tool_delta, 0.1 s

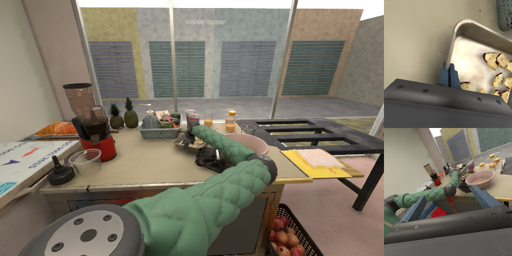R 550 175 237, -68 7 73, 73 21 65, 110. L -55 556 978, -31 89 33, 39 -20 90, 3. Camera 1392, 0 38 92, 100 1 0

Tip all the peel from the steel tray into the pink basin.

R500500500500500500500 L512507468497500499497
